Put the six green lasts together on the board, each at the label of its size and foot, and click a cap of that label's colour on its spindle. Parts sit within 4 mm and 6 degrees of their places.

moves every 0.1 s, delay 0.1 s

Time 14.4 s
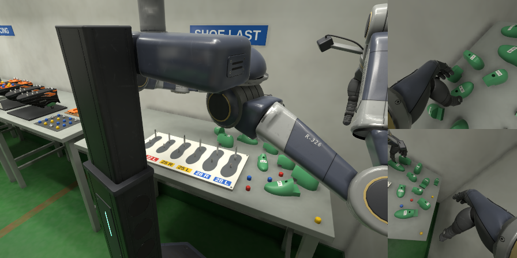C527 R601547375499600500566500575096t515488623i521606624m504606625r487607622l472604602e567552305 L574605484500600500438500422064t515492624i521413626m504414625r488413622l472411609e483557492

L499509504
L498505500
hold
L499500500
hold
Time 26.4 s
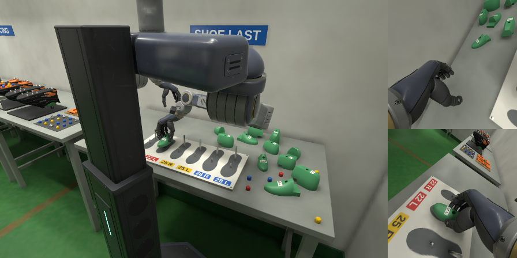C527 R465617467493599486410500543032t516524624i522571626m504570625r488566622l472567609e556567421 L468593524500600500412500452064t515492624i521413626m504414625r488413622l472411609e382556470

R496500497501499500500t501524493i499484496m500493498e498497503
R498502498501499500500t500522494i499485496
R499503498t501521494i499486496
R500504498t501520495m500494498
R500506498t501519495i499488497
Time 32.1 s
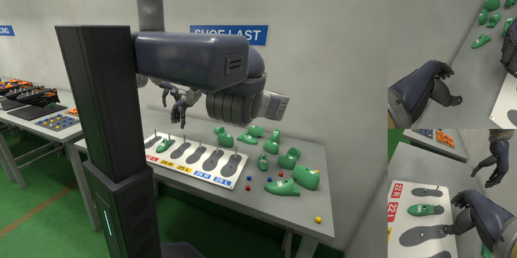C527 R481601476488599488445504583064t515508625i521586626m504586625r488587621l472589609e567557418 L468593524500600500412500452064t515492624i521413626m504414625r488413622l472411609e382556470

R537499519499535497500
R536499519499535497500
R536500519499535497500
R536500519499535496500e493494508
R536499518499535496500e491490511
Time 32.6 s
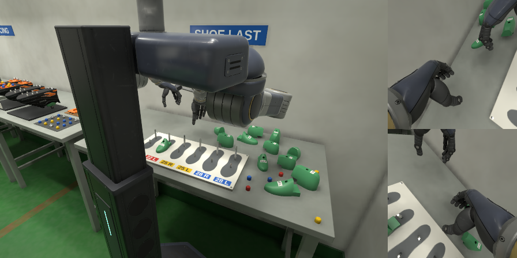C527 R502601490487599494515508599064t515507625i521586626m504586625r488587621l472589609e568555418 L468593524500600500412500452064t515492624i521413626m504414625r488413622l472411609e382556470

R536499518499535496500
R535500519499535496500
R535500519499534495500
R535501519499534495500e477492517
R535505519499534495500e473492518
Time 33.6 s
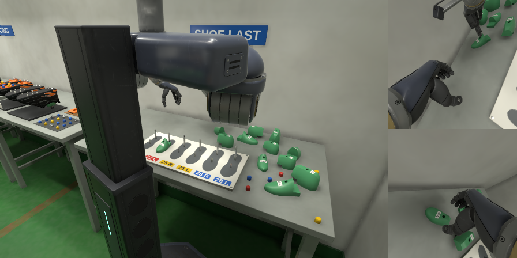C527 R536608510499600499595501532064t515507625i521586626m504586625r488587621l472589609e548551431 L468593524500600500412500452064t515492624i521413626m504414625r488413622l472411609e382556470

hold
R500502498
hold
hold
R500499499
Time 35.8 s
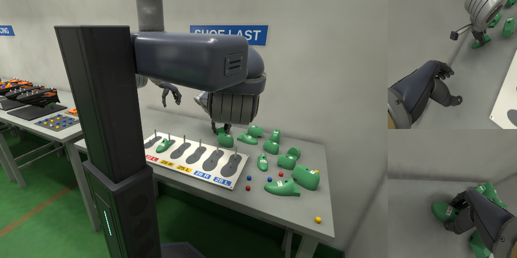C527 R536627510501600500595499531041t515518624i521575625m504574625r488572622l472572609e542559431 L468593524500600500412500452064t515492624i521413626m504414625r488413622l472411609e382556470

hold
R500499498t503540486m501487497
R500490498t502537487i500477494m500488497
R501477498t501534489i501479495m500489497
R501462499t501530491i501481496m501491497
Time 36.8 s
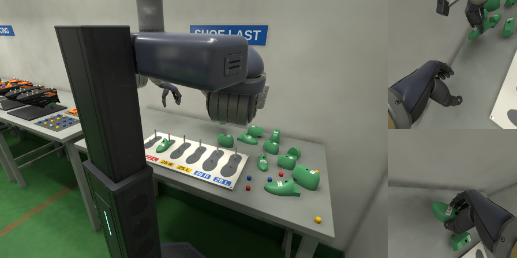C527 R535606507501600501591499542041t516518624i521575626m504573625r487570621l472570609e555550428 L468593524500600500412500452064t515492624i521413626m504414625r488413622l472411609e382556470

R479492463499462500500t500526494i500484497m501492498e538500471
R477496462500461501500t500529492i499483496e534503469
R477499461500461501500t501530492m500491497e531502468
R477500461499461501500i499483496e528500468
R477500461499461500500e524500469
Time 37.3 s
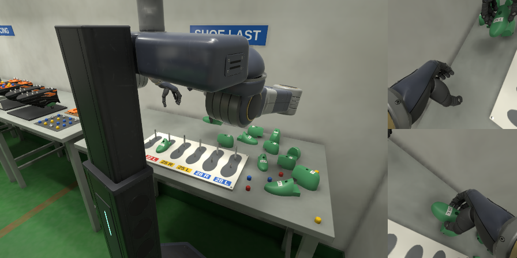C527 R524599488500600501544499590041t515518624i521574626m504573626r487570621l472570609e576550413 L468593524500600500412500452064t515492624i521413626m504414625r488413622l472411609e382556470

R477499461500460500500e520500470
R477499461500460501500e517498472
R477500461499461501500e516494475
R477500461500461501500e511493480
R477501462500461500500
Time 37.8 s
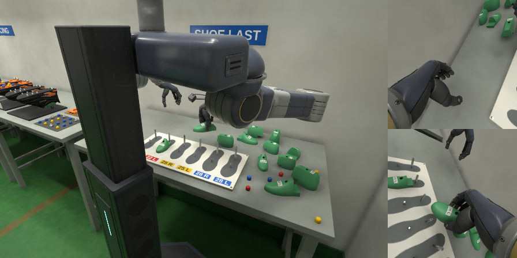C527 R511599465500600500465500594041t515518624i521574626m504573625r487569621l472570609e587549397 L468593524500600500412500452064t515492624i521413626m504414625r488413622l472411609e382556470

R478504462500462500500
R479509463499463501500
R482519471499473501500
R488529482500485501500t501529492e497515499
R496531493
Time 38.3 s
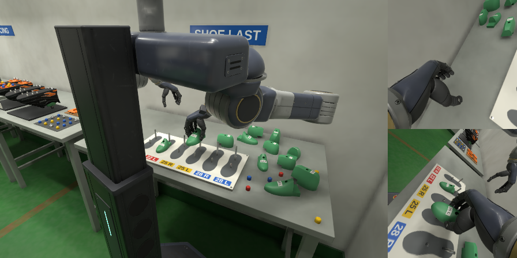C527 R500604446500600500415500552041t515518624i521574626m504573625r487569621l472570609e589550392 L468593524500600500412500452064t515492624i521413626m504414625r488413622l472411609e382556470

R501526501
R502517503499500500500
R502510501
R501505500
hold
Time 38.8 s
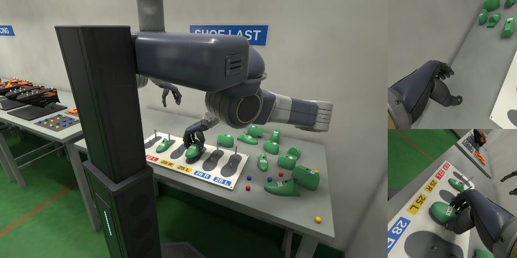C527 R500616445500600499412500547041t515518624i521574626m504573625r487569621l472570609e588556392 L468593524500600500412500452064t515492624i521413626m504414625r488413622l472411609e382556470

hold
R500499499501500500500
R500501500
R500503500501499499500
R500504499
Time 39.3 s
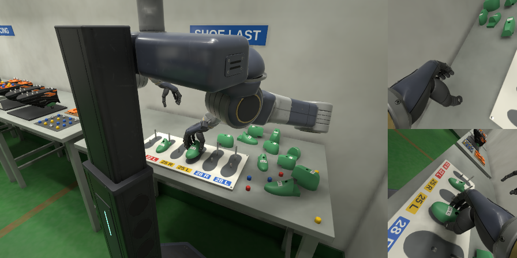C527 R500617445500600500412500547041t515518624i521574626m504573625r487569621l472570609e588556392 L468593524500600500412500452064t515492624i521413626m504414625r488413622l472411609e382556470

R500504499
R500505499
R500505498
R500504498
R501504499
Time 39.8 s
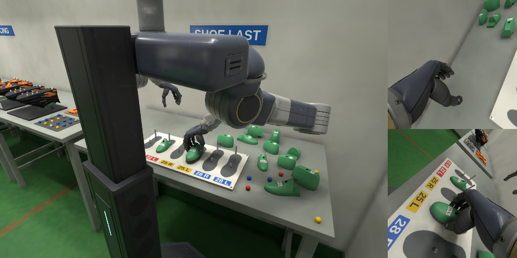C527 R500620445500600500411500546041t515518624i521574626m504573625r487569621l472570609e587558392 L468593524500600500412500452064t515492624i521413626m504414625r488413622l472411609e382556470

R500504499
R500504499
R500504499
R500504498
R500504498
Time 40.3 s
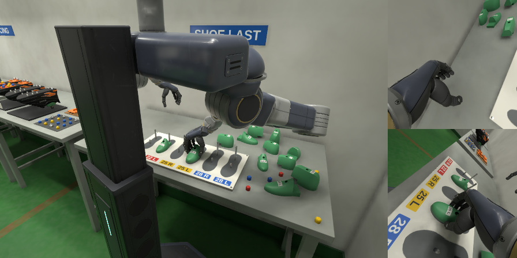C527 R500623446500600501411500546041t515518624i521574626m504573625r487569621l472570609e587559392 L468593524500600500412500452064t515492624i521413626m504414625r488413622l472411609e382556470

R500504499
hold
R500501499
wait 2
Rt500516497i500491498m500495498r501499500
Rt500502500i500499500m500499500r500499500
R500500499t500499500i500501500m500501500r500501500l500502500e501496502
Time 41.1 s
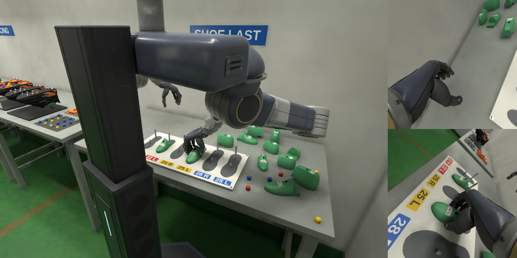C527 R500624446500600501411500547041t515517624i521575625m503573625r487569621l472570609e586560391 L468593524500600500412500452064t515492624i521413626m504414625r488413622l472411609e382556470

R500498498t500498500i500503500m500503500r500503500l500503500
R501490498t500497500i500504500m500504500r500505500l500505500
R500479498t500494500i500507500m500507500r500511500l500510500
R500466499t500493500i500507500m500509500r500512501l501511500
R503458499500503500500t500498500i500502500m500504500r500507501l501507500e506478501
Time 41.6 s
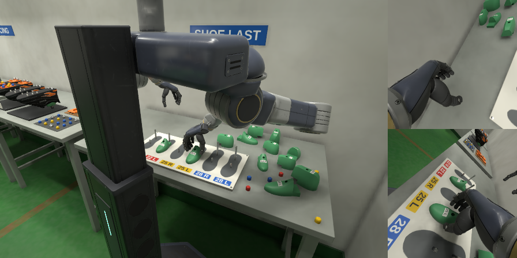C527 R500620445500600501412500547051t515513625i521579626m503578625r487575621l472576609e587557392 L468593524500600500412500452064t515492624i521413626m504414625r488413622l472411609e382556470

R515462499500513500500t500493500i500507500m501509500r500510500l500511499e511477488
R529471500500523500500
R539481500500531500500t500495500
R542490500500535500500
R543496501500536500500
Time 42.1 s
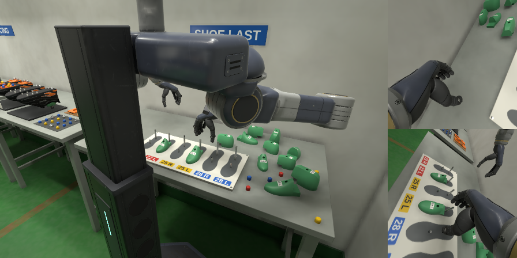C527 R514602446501600501435500576070t515504625i521589626m504590625r487589621l472592608e593548382 L468593524500600500412500452064t515492624i521413626m504414625r488413622l472411609e382556470

R543499501500536500500
R543500501500536500500e500508477
R543500501500537500500e499508483
R543500501500537500500e498510489
R543499501500536500500e498510493
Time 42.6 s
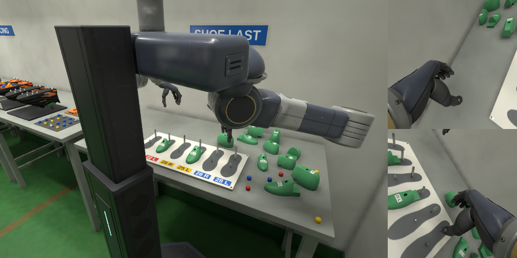C527 R535601448500600500492500600071t515504625i521589626m504590625r487590621l472592608e595552367 L468593524500600500412500452064t515492624i521413626m504414625r488413622l472411609e382556470

R543500501500536499500e498509499
R543500501500536499500e498507504
R543500501500536500500e497507508
R543500501499536500500e498506511
R543500501499536500500e498505514
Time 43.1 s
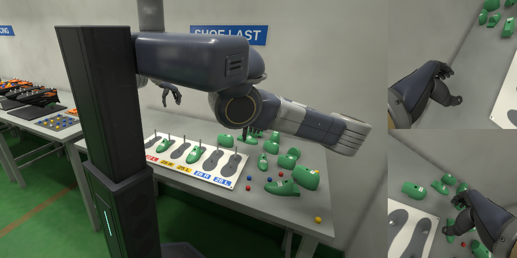C527 R559601449500600500557500582071t515504625i521589626m504590625r487590621l472592608e593557366 L468593524500600500412500452064t515492624i521413626m504414625r488413622l472411609e382556470

R542500501500536499500e497505517
R542500502500536499500e497503519
R543500502500536500500e497501520
R543500501500536500500e497501520
R543500500500536499500e496500521
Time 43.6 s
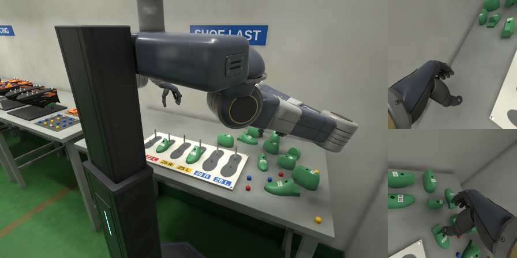C527 R585601451499600499598501520071t515504625i521589626m504590625r487590621l472592608e592559374 L468593524500600500412500452064t515492624i521413626m504414625r488413622l472411609e382556470

R543500501500536499500e495499523
R542501501500536500500e494499525
R542505501500535500500e494497526
R541509501500533499500e492497527
R532514500500524499500e492499521
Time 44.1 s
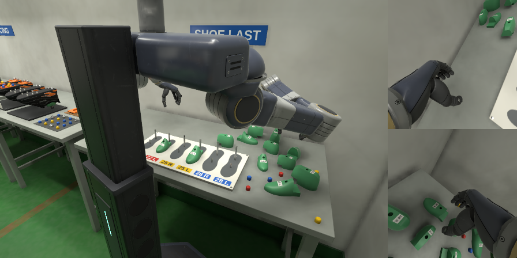C527 R609603453499600499589500454071t515504625i521589626m504590625r487590621l472592608e589559387 L468593524500600500412500452064t515492624i521413626m504414625r488413622l472411609e382556470

R521517499500513499500e494501512
R512514498
R504509498
R501505499
R500502499
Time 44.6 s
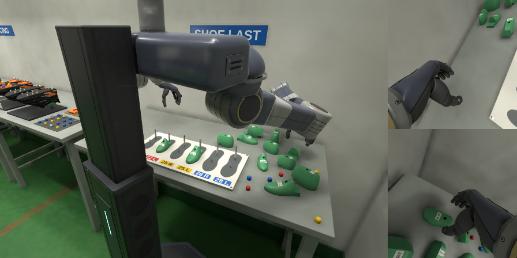C527 R617610453500600499579500439071t515504625i521589626m504590625r487590621l472592608e586559393 L468593524500600500412500452064t515492624i521413626m504414625r488413622l472411609e382556470

hold
hold
hold
R500505498501501500500t500503500i500499500m500499500r500499500l500499501
R500512498t500510500i500495500m500497500
R500519498t500504500i500498500m500499500
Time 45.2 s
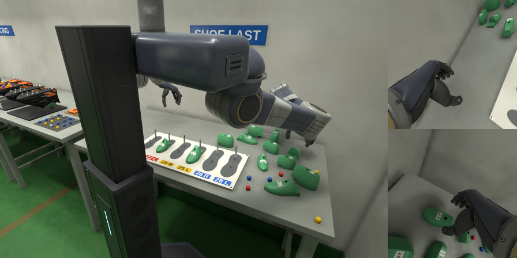C527 R617611453500600500579500438070t515504625i521589626m504590625r487590621l472592608e586560393 L468593524500600500412500452064t515492624i521413626m504414625r488413622l472411609e382556470

R499524498t501511500i500494500m500496500
R499525498t500496500i500502500m499500500
R499523499t500502500i500497500m500496500r500495500l500498500
R500518499t500503500i500490500m500489500r500487500l500490500
R500514499t500510500m500488500r500487500
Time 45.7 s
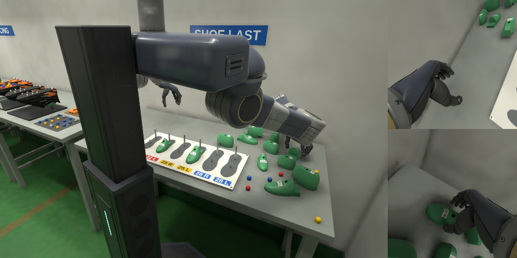C527 R617622453500600500579500438060t515511625i521585626m504587625r487589621l473589609e583566393 L468593524500600500412500452064t515492624i521413626m504414625r488413622l472411609e382556470

R500508499t500502500i500501500m500501500r500495500l500497499
R499505499t501515497i500497499m500502499
Rt502532492i499487497m500497498e501497501
R500502498t503540487i499478495m500491497r501495500
Rt503536488i499476495m500490498r501492499
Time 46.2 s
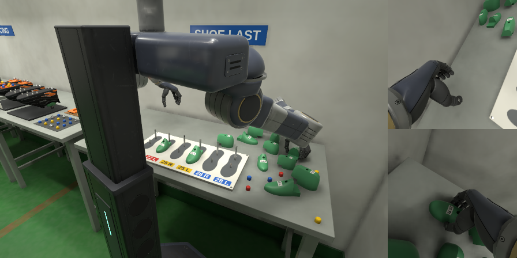C527 R617628453500600500579500438050t515516624i521581625m504581625r487579621l473581610e582567394 L468593524500600500412500452064t515492624i521413626m504414625r488413622l472411609e382556470

Rt503539486i500472494m500485497l500495500
Rr500492499
Rt503540486
R500500499t502538488i499474495m501488498
R500491499t502536488i499476495
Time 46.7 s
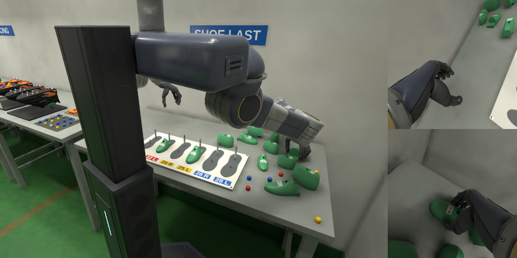C527 R617628453500600500579500438047t516518624i521580625m503579625r487578621l473576610e583566393 L468593524500600500412500452064t515492624i521413626m504414625r488413622l472411609e382556470

R500479499t501534490i500477496m501490498
R500464499t501532491i500479496r501494499
R498455498500499500500t500530492i500480496m500491498
R491454497500491500500t500528493i500482497m500492499r500495499
R482459495500481500500t500527493e513486480
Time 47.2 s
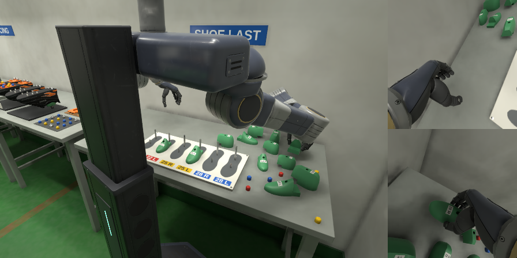C527 R617614453500600500579500439047t516517624i521580625m504579625r488577621l473576610e585562392 L468593524500600500412500452064t515492624i521413626m504414625r488413622l472411609e382556470

R473471493500472500500i500483497e512493472
R467482492500466500500m501493498e510498468
R463491492500463501500t500528493i499482497m501492498e507501467
R462495492500462501500t500530492e505501467
R461497492500462501500t500531492i500481497r501495499e504500468
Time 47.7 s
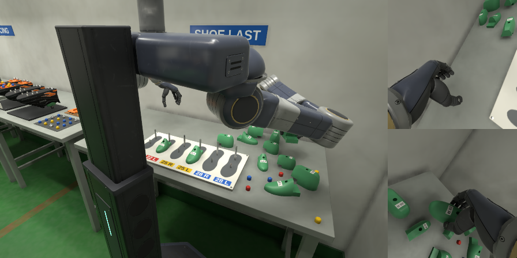C527 R602600450500600500599500488048t516517624i521579625m504579625r487577621l473576610e591559377 L468593524500600500412500452064t515492624i521413626m504414625r488413622l472411609e382556470

R461498492500462500500e503500467
R461499492500463500500e501499469
R461500492500463501500e500498470
R461499492500462501500e499497470
R462499492501462500500e497496472
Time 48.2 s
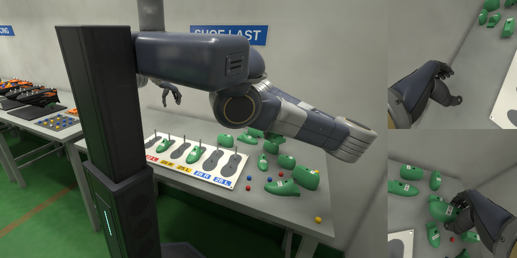C527 R581600445500600500583500556048t516516624i522579625m504579625r488577621l473576610e593558360 L468593524500600500412500452064t515492624i521413626m504414625r488413622l472411609e382556470

R462499492501463500500e497494475
R462500492500463500500e499491478
R462499492500462500500
R462499492500462501500
R461499493500463501500
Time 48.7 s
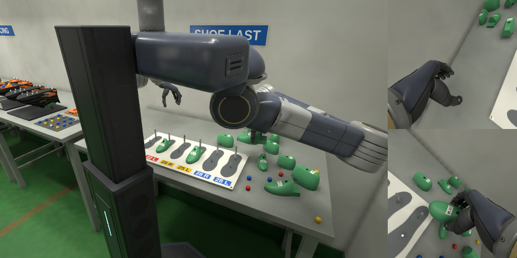C527 R562600441501600500532500595048t515516624i522579625m504579625r488577621l473576610e593554347 L468593524500600500412500452064t515492624i521413626m504414625r488413622l472411609e382556470

R461499493500463500500t500530492i499482497
R462500492500462500500e505485508
R462500492500462500500e506487515
R462501493500463500500e506494522
R461502493500463500500e505501528
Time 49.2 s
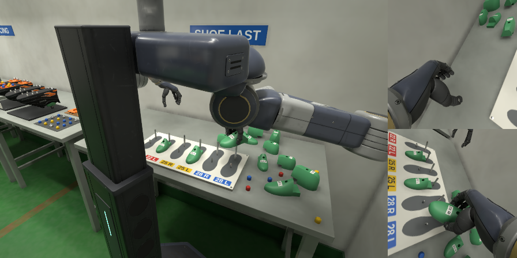C527 R539600436501600500455500589048t515516624i521579625m504579625r488577621l473576610e594547349 L468593524500600500412500452064t515492624i521413626m504414625r488413622l472411609e382556470

R462505492500463500500e503506532
R464511493500466500500e501510535
R473521496500477500500e498514528
R484530499500489500500e496518516
R494529501e496516507
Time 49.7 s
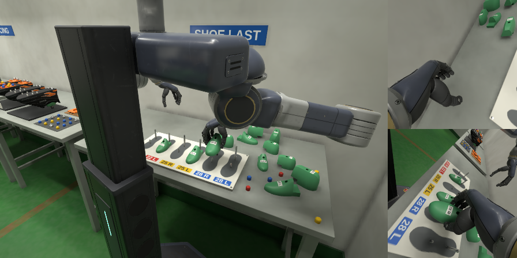C527 R520606433501600500412500547048t515516624i521579625m504579625r488577621l473576610e595551365 L468593524500600500412500452064t515492624i521413626m504414625r488413622l472411609e382556470

R500523503e497512502
R502515503e498507501
R502509501
R501503500
R500500500
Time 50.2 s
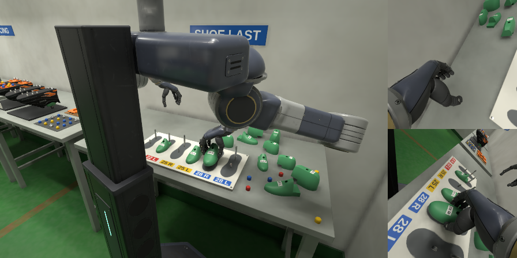C527 R519617435500600500411500545048t515516624i521579625m504579625r488577621l473576610e593557368 L468593524500600500412500452064t515492624i521413626m504414625r488413622l472411609e382556470

R500500499t502530492r500495499
hold
hold
R500499499
hold
R499499499500501501500
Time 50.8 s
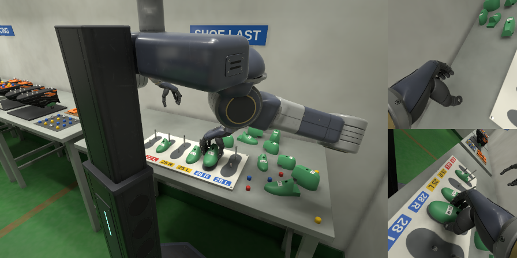C527 R519618435500600500411500545048t516516624i521579625m504579625r488577621l473576610e593557367 L468593524500600500412500452064t515492624i521413626m504414625r488413622l472411609e382556470

R499500499500502501500
R499502499
R499504499
R499504499
R499504499
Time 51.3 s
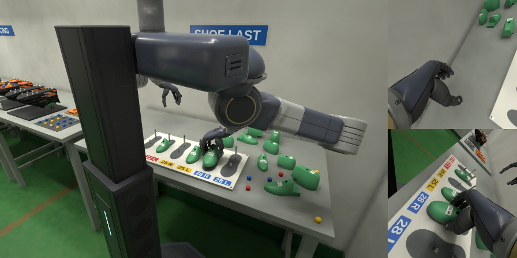C527 R519619435500600500411500546048t516516624i521579625m504579625r488577621l473576610e593558367 L468593524500600500412500452064t515492624i521413626m504414625r488413622l472411609e382556470

R500504499
R500504499
R500504499
R500504499
R500505499
